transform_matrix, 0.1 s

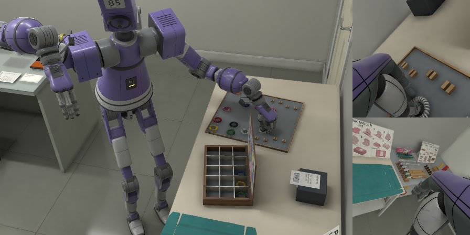R 431 -321 572, 0 0 -100, 100 0 0, 96, tips 15 -12 123, 21 106 124, 4 106 125, -13 107 122. L 352 536 26, 0 0 -100, -92 -40 0, 5, tips 15 -32 124, 16 -61 126, 6 -43 74, -10 -40 66. Base. Camera 1574 -434 1397, -71 30 -64, 43 90 -6
right matrix: -0.001 1.000 0.000 0.431 1.000 0.001 0.001 -0.321 0.001 0.000 -1.000 0.572; gripper: 0.096; thumb: 0.015 -0.012 0.123; index: 0.021 0.106 0.124; middle: 0.004 0.106 0.125; ring: -0.013 0.107 0.122
left matrix: 0.402 -0.916 0.001 0.352 -0.916 -0.402 -0.002 0.536 0.002 -0.001 -1.000 0.026; gripper: 0.005; thumb: 0.015 -0.032 0.124; index: 0.016 -0.061 0.126; middle: 0.006 -0.043 0.074; ring: -0.010 -0.040 0.066
base: 0.000 0.000 0.000

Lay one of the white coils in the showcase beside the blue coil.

left matrix: 0.402 -0.915 0.004 0.352 -0.915 -0.402 -0.002 0.536 0.003 -0.003 -1.000 0.023; thumb: 0.016 -0.032 0.125
